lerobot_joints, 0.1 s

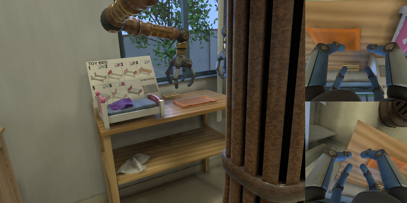R joints 67 91 -107 104 87 -73 -31, 635 -437 909, 0 0 -100, 37 93 0, 44, tips 0 -32 179, 32 0 179, 0 32 179, -31 0 179. L joints 13 84 -101 95 71 -78 39, 671 -97 909, 20 0 -98, -67 73 -14, 96, tips 0 58 179, 58 0 179, 0 -58 179, -58 0 179. Torso joints 346. Base. Camera -446 514 1144, 90 -34 -26, -37 -92 -8
{"right_j1.pos": 67.2, "right_j2.pos": 91.1, "right_j3.pos": -107.4, "right_j4.pos": 103.6, "right_j5.pos": 86.8, "right_j6.pos": -72.7, "right_j7.pos": -31.4, "right_grip.pos": 23, "right_thumb_x.pos": 0.0, "right_thumb_y.pos": -32.0, "right_thumb_z.pos": 179.2, "right_index_x.pos": 32.1, "right_index_y.pos": 0.0, "right_index_z.pos": 178.9, "right_middle_x.pos": 0.0, "right_middle_y.pos": 31.9, "right_middle_z.pos": 178.9, "right_ring_x.pos": -31.4, "right_ring_y.pos": 0.0, "right_ring_z.pos": 179.0, "left_j1.pos": 13.3, "left_j2.pos": 84.2, "left_j3.pos": -101.3, "left_j4.pos": 95.4, "left_j5.pos": 71.1, "left_j6.pos": -77.9, "left_j7.pos": 38.9, "left_grip.pos": 49, "left_thumb_x.pos": 0.0, "left_thumb_y.pos": 58.1, "left_thumb_z.pos": 179.4, "left_index_x.pos": 57.5, "left_index_y.pos": -0.4, "left_index_z.pos": 179.4, "left_middle_x.pos": -0.2, "left_middle_y.pos": -57.8, "left_middle_z.pos": 179.1, "left_ring_x.pos": -57.6, "left_ring_y.pos": -0.4, "left_ring_z.pos": 179.1, "t1.pos": 345.6, "forward.pos": 0.0, "left.pos": 0.0, "turn_left.pos": 0.0}

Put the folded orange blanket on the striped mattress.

{"right_j1.pos": 67.3, "right_j2.pos": 91.5, "right_j3.pos": -107.0, "right_j4.pos": 103.9, "right_j5.pos": 87.3, "right_j6.pos": -73.0, "right_j7.pos": -31.4, "right_grip.pos": 23, "right_thumb_x.pos": 0.0, "right_thumb_y.pos": -32.4, "right_thumb_z.pos": 178.8, "right_index_x.pos": 32.0, "right_index_y.pos": 0.0, "right_index_z.pos": 178.9, "right_middle_x.pos": 0.2, "right_middle_y.pos": 32.2, "right_middle_z.pos": 179.1, "right_ring_x.pos": -31.3, "right_ring_y.pos": 0.0, "right_ring_z.pos": 178.6, "left_j1.pos": 10.7, "left_j2.pos": 84.2, "left_j3.pos": -102.4, "left_j4.pos": 93.7, "left_j5.pos": 68.7, "left_j6.pos": -76.2, "left_j7.pos": 40.8, "left_grip.pos": 50, "left_thumb_x.pos": 0.0, "left_thumb_y.pos": 58.9, "left_thumb_z.pos": 179.4, "left_index_x.pos": 58.7, "left_index_y.pos": -0.4, "left_index_z.pos": 179.3, "left_middle_x.pos": -0.2, "left_middle_y.pos": -59.1, "left_middle_z.pos": 179.0, "left_ring_x.pos": -58.7, "left_ring_y.pos": -0.4, "left_ring_z.pos": 179.0, "t1.pos": 339.5, "forward.pos": 0.0, "left.pos": 0.0, "turn_left.pos": 0.0}
